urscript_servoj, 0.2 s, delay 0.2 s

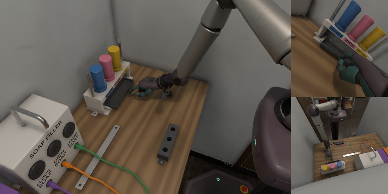R joints 40 75 15 95 -31 -36 -9, 584 -168 19, 26 0 -97, 97 1 26, 0, tips 33 79 95, 29 110 121, 5 40 64, -10 38 59, -22 37 55. Torso joints 820. Base. Camera 309 440 735, 27 -63 -73, -92 -39 0
servoj([0.7014, 1.3144, 0.2646, 1.6607, -0.5493, -0.6212, -0.1640])
rq_move(255)
set_thumb([0.033, 0.079, 0.095])
set_index([0.029, 0.110, 0.121])
set_middle([0.005, 0.040, 0.064])
set_ring([-0.010, 0.038, 0.059])
set_little([-0.022, 0.037, 0.055])
set_torso([0.820])
set_base([0.000, 0.000, 0.0000])

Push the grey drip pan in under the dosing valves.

servoj([0.6764, 1.3741, 0.2661, 1.5758, -0.5483, -0.6007, -0.1559])
set_thumb([0.033, 0.078, 0.095])
set_little([-0.022, 0.038, 0.054])
